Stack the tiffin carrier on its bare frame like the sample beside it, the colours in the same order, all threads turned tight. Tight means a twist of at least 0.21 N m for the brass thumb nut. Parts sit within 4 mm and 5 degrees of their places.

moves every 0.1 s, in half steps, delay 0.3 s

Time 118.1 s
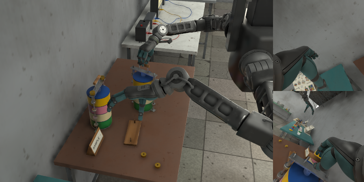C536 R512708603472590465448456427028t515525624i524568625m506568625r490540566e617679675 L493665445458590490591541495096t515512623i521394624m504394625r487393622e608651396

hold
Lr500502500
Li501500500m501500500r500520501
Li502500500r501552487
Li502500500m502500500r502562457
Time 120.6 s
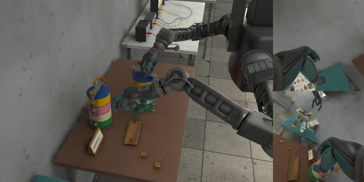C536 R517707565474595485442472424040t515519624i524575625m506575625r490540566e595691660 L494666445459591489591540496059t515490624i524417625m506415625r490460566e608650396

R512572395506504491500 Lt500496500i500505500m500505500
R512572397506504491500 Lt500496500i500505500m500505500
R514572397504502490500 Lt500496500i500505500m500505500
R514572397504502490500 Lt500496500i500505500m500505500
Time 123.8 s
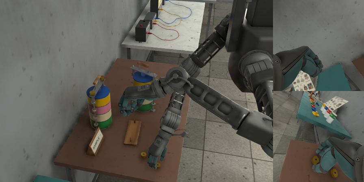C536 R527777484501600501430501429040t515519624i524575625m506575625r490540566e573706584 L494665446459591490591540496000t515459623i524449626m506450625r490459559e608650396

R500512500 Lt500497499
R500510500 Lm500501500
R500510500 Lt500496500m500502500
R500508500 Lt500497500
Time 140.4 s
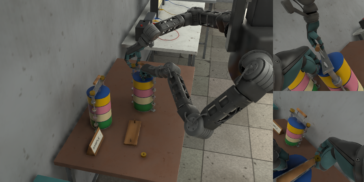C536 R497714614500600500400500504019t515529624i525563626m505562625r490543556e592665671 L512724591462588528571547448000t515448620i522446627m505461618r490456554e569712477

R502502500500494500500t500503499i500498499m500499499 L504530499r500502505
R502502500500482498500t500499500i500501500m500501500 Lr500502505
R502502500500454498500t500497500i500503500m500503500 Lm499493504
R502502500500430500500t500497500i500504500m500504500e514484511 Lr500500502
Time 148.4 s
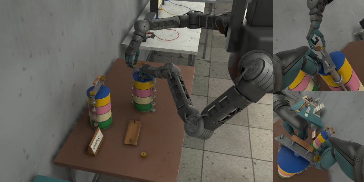C536 R497715614500600500432500427019t515530624i524563625m506565625r490540560e594670671 L511724590462588529571548449000t517452620i527444627m505455621r490458560e569713477

R502500502500528500500 Li497507498
R502500500500528500500m499492497r500501499
R502500502500528500500t501512497i499494498m499491497e506512499
R502500500500532500500t500510498i499495499m499492498r500501499e505524495
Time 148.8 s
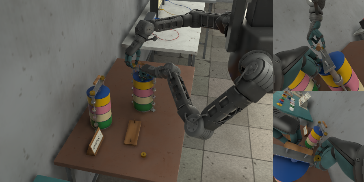C536 R497715614500600500419500442020t515530624i524564625m507565625r490542557e595669672 L511724590462588529571548448000t517453620i526444627m505454622r490458560e569713477

R502502500500556498500t500511497m500492497e501548484 Lm500495503
R502500500500582498500t500510497e491564470
R502500502500572500500
R502500502500536502500t500511497m499492497
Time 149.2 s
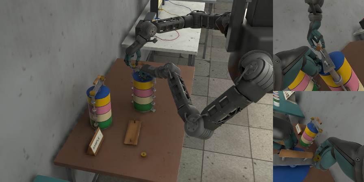C536 R497715614500600500406500465020t515529624i524563625m506565626r490543556e596674671 L511724591462588529571548448000t517453620i526444627m505454622r490458560e569713477

Rt501513496i499495498m499491496 Lt499497499i496512496m499501499r500501501
Rt500511497m499492497 Lt501483492i494519492m499508495
Rt500512497 Lt503471483i492525488m499514491r500500499
R502500502502496500500t500506499i499498500m500496499 Lt503474485m501512493r500499497
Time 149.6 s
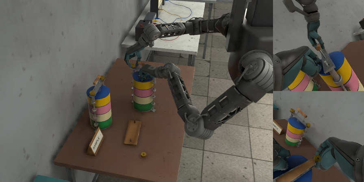C536 R497715614500600500400500504020t515529624i524563625m506565625r490543555e595680667 L511724591462588529571548448000t517454620i526444627m505452623r490458560e569712477

R502500502502490500500t499500500i500500501m500501500 Lt503483490m499506497
R504502503500466498500t500498500i500503500m500503500 Lm499505497r500499498
R504502503500434498500t499497500i500503500m500503500 Lt502486491r500499498
R504502503500412500500 Lt502485491
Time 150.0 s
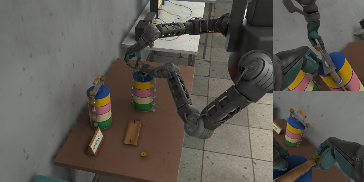C536 R497715614499600500400499503021t516528624i524564625m506564625r490543555e595680667 L511724591462588529571548449000t517440615i526446626m505461618r490458558e569712477

R502502498500406500500t500499500 Lt501489493i493520490m499503498r500499498
R503500496498408500500m500501500 Lt500496498i495516492m499499500r500499498
R503500496498408500500t500501500i500499499 Lt499503502i496512494m499496502r500499498
R502502498498402502500 Lt498512506i496507496m499493503r500499498
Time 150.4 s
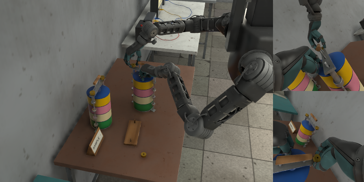C536 R497715615500600501410501456027t515526624i524568626m506567625r490543555e596677669 L511724591462588529571548449000t517440616i526446626m505461618r490457556e569712477

R504504499500396500500i500501500r500499502 L509534495t498518509i496502499m500490505
R505502497500390500500 Lm501493504r500501502
R503500496500400500500e424480448 Lt498513505r500502504
R502500498500440500500 Lr500502505
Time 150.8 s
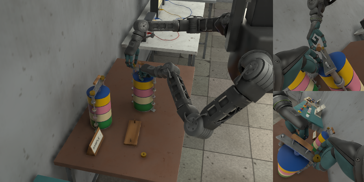C536 R497715615500600500460500408027t516526624i524568625m506568625r490543555e586679663 L511724591462588529571548449000t516443618i527446625m504456620r490456554e569712477

Rt500499500r500499502 Li497506498
Lr500500502
Rr500499504
Rt499505500i499495500m500495500r500499507 Lr500500501
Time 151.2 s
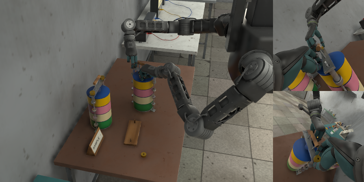C536 R497714615500600500515500401027t516526624i524568625m506568625r490542557e576676656 L511724591462588529571548448000t517450621i527445626m505454622r490458558e569712477

hold
R502504498502502500500i500494500m500495500
Rt500501500i500499500m500498500 Lt498508502
Rt501508498i499497499m500496498 Lm499496502
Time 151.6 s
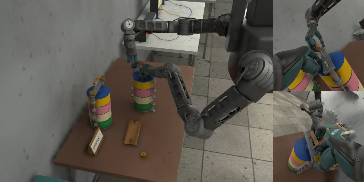C536 R497715615500600500515500401024t515527624i524566626m506566626r490540564e576676656 L511724591462588529571548448000t517450621i526444626m505454622r490458560e569712477

R504504501500502500500t501515496i499494498m500493497r500500497
R504502501500516500500t502518494i499492497m500492496 Lt498505502i497507498m500497502
R502502500500558500500t501517495r500500497 Lt500490496i495514495m500504498
R502502500500596500500t502517495i499492498m499490497r500500497 Lt503477487i493521491m499511493
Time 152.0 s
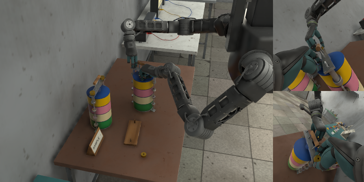C536 R497715614500600501514501401021t515528625i523564626m506565626r490540565e576676656 L511724591462588529571548448000t517451621i526445626m505454622r490458560e569712477

R502502500500608502500m499490497e577492558 Lt503473483i493524489m499513492r500500498
R502502500500604502500r500500497 Lt503476484r500499497
R502502502498598502500 Lt503477485i493524489m498507496
R502502500498594502500i498491497r500501497e538508517 Lm499507496r500499498
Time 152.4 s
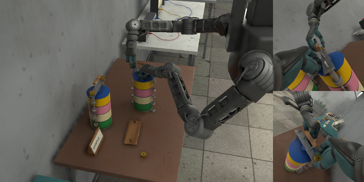C536 R497715615500600501476502403019t515530624i524563625m507565625r490540562e584677662 L512724591462588529571548448000t517448620i525445626m505455621r490458560e569712477

R502502500500594500500e521542494
R500502500500600500500e506578467
R502502502500598502500r500501499e493572458 Lt503481488i494521490m499505497r500499498
R501500504500566502500 Lt501489493i495516493m499501500
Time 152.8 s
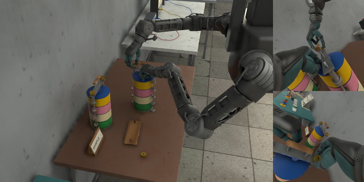C536 R497715614500600501413500450019t516530624i524563625m506565626r490541558e596678669 L511724591462588529571548448000t516447619i525446626m505460619r490457557e569712477

Lt500497497i497513495m499497502r500499498
Rt500517495r500501499 Lt500505501i499509497m500494504r500499498
R502500502502500500500 Lt499513505i498505499m501492505r500499499
Li498505499r500501502
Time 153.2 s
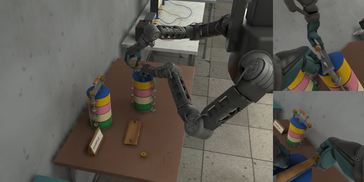C536 R497715614500600500400500504019t516530624i524563625m506564626r490542557e596688663 L511724591462588529571548448000t515445618i525445627m505460619r490456555e569712477

Lr500502504
Rt500513496i499494498m500493497 Lr500502505
R502502502500494498500t500504499i500498499m500498499 Lt497509502
R502502502500482498500t500499500i500501500m500501500 Lr500501502
